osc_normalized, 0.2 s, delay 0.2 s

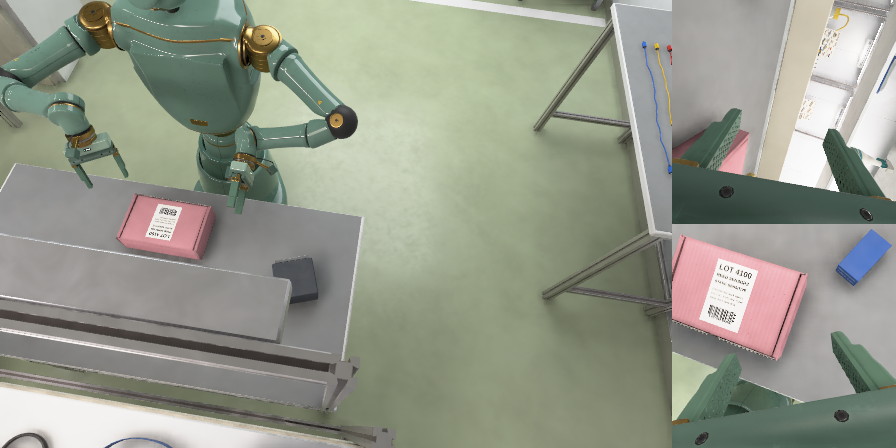R 479 -135 203, 36 22 -91, 52 -86 0, 88. L 480 225 150, 97 0 -25, 25 0 97, 80. Base. Camera 1007 561 1272, -42 -3 -91, -16 99 4

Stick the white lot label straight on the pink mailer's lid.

done
